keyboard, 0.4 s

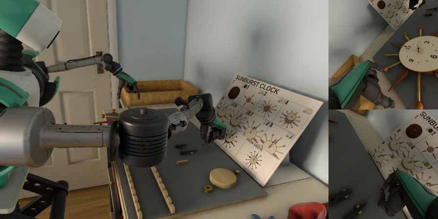R 180 418 773, 0 100 -1, 67 1 74, 3, tips 18 33 106, 18 58 108, 6 44 67, -10 41 60, -21 40 54. L -175 361 1160, -1 100 0, -100 -1 -5, 62, tips 15 6 124, 15 -99 125, 6 -43 74, -10 -40 66, -22 -39 60. Base. Camera 457, 1 34 94, 100 -3 0

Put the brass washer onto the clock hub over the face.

R> a3 r55 w3 x2
